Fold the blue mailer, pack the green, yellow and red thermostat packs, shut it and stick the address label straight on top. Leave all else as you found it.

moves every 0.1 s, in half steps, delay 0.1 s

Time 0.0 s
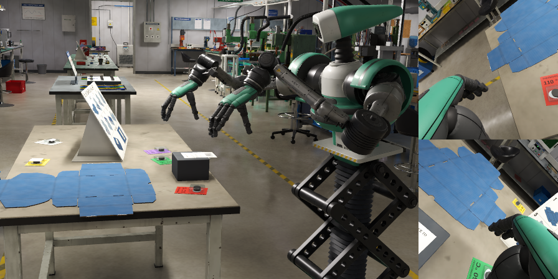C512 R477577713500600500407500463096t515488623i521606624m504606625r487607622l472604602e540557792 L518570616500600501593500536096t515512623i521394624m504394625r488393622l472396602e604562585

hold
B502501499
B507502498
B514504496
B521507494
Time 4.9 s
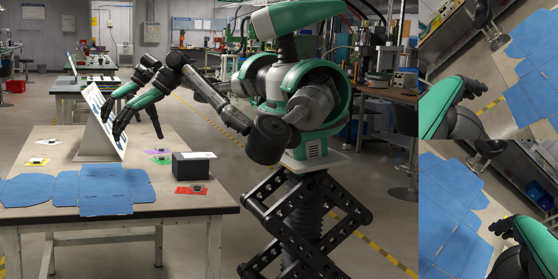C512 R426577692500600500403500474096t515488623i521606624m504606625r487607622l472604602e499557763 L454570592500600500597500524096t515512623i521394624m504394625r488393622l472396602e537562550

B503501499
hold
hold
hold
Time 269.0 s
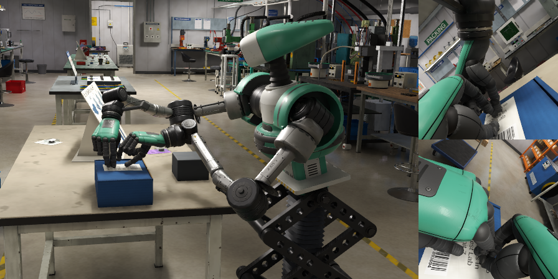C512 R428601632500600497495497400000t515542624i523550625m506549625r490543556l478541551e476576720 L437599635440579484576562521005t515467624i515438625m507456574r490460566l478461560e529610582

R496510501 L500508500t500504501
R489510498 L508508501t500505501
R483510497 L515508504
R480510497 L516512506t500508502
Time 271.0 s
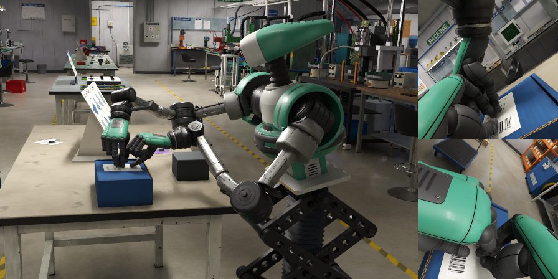C512 R435601634499600497495497400000t515543624i524550625m506550625r490543556l478541551e477578726 L442600636439578484575563521000t515463623i516440625m507456574r490460566l478461560e531612582

R497490500t500483503i503518503m501517503r500500503l501499503 L510498503t499550498i499482501
R494476499t500464502i501534502m501535502r500497506l501497505 L519480506t500553496i499475500
R492462499t500457500i500536500m500537500r500498505l500499504 L530468508t501552492i500480499
R491456501l500499502 L535464498500502493500t500546489i500486499
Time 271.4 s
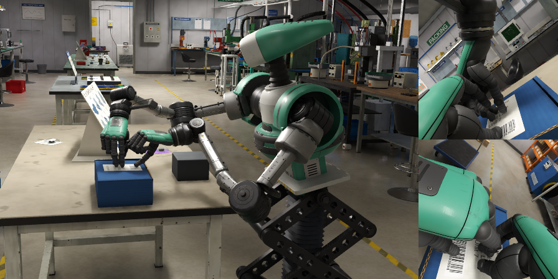C512 R434599634500600498495498400024t515528626i526567628m507566627r490542559l478540554e477577725 L444596637440578484575562521028t516483626i515422626m507456575r490460566l478461560e530612582

R489454508500502500500i499516498m500515498r500500502l500500502 L536466475502504486500t501534489i500489500
R485460520500506500500m500508499r500500502 L533468457506508481500t499509497e505488472
R484468533502510499500i499505499r500500502l501500502 L532476448507508478500t500488504e508488465
R482476544502514499500r500500502l501500502 L528480446504508478500t498481506
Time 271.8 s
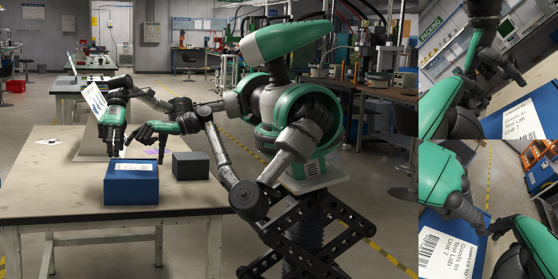C512 R432590635500600498493498400082t515498624i524595626m506594625r490540563l478539557e476573724 L451590632447584487581555520079t517524618i514405625m507456575r490460566l478461560e530611580

R483482549502514499500r500500502 L524482444504510478500t499481505
R484486550502514499500r500500502 L519484440502512479500t501488503
R484490550503514500500l500500501 L517484437502514479500t502494501
R484490550503516500500 L515484438503514480500t500498501
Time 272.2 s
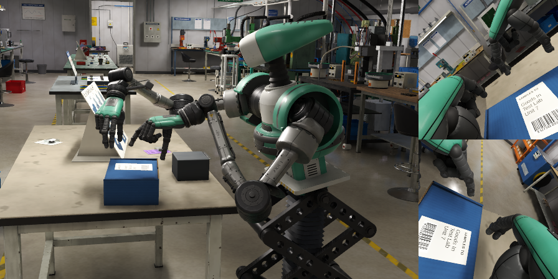C512 R428586645501600499483499401084t515497624i523596625m506596625r490541565l479539559e476571730 L457586621460591493590541515059t515505624i514404625m507456575r490460566l478461560e533609573

R484490550502516499500e508490536 L515486438502516482500t501499500
R487492551502516499500 L514486439500518483500t499500500
R490494551502518499500 L512486440501518484500t499500500
R495494552500518500500 L512488440501518484500
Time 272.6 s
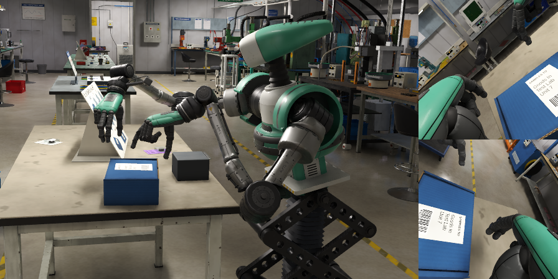C512 R425584656501600500472500404084t515497624i523596625m506596625r490541566l478539560e478570737 L461584608472596498596528504057t517502624i514404625m507456575r490460566l478461560e536607567

R501494553500518500500 L511492443500520486500
R505494553500518500500 L513492445498520487500
R510494552500516500500 L512494448499520488500e520482469
R514496551502516499500 L508496453499518491500e524474461
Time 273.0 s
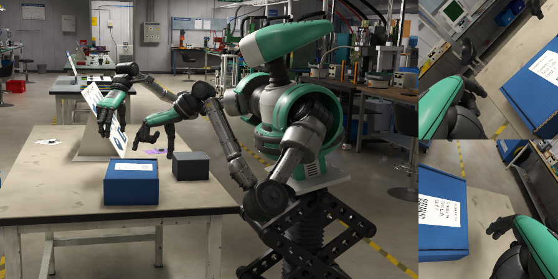C512 R425582667500600500459500409084t515497624i523596625m506596625r490541566l478539560e482570746 L463582596482598502598518490057t515502625i514404625m507456575r490460566l478461560e539604562

R518496551502516499500 L508498460498516494500e524476464
R520496549500518500500 L505498472499512496500e515486480
R520496549500518500500 L504500488
R522496548500516500500 L500498497
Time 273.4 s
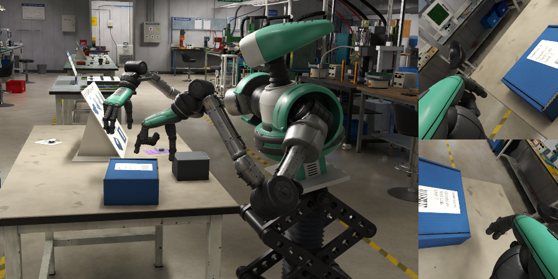C512 R428582677500600500448500415084t515497624i523596625m506596625r490541566l478539560e488570756 L465581588487599503597513478057t515502625i514404625m507456575r490460566l478461560e543600555

R523500543500514497500 L500500500
R521498537502512499500
R519498531500510500500
R513498522500508500500
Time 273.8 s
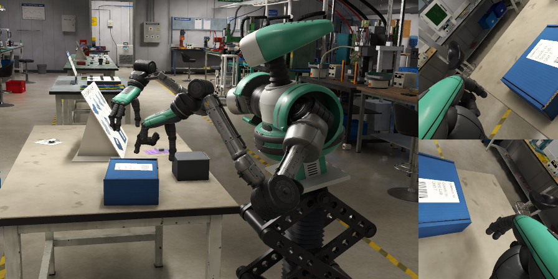C512 R432581687501600500439501421084t515497624i523596625m506596625r490541566l478539560e494569764 L465581587487599503597513478057t515502625i514404625m507456575r490460566l478461560e543600555

hold
R501500502
hold
hold
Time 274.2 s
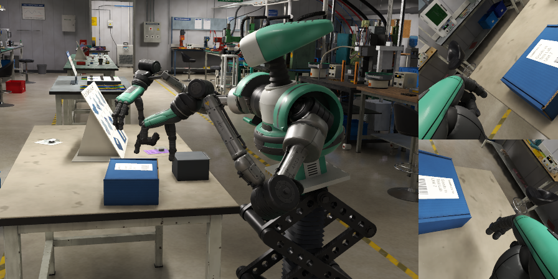C512 R434581689500600500436501423084t515497624i523596625m506596625r490541566l478539560e497568767 L465581587487599503597513478057t515502625i514404625m507456575r490460566l478461560e543600555

hold
hold
hold
hold
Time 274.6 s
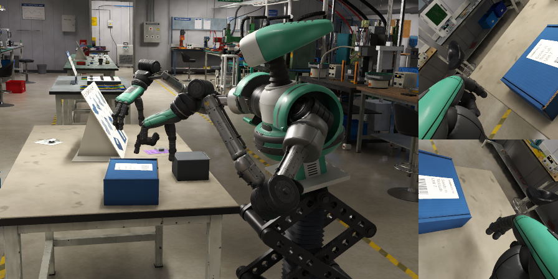C512 R434581689501600500436501423084t515497624i523596625m506596625r490541566l478539560e497568767 L465581587487599503597513478057t515502625i514404625m507456575r490460566l478461560e543600555

hold
hold
hold
hold
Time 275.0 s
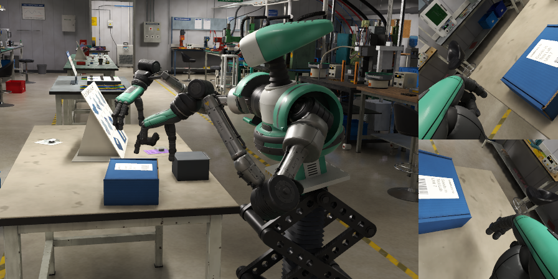C512 R434581689501600500436501423084t515497624i523596625m506596625r490541566l478539560e497568767 L465581587487599503597513478057t515502625i514404625m507456575r490460566l478461560e543600555

done
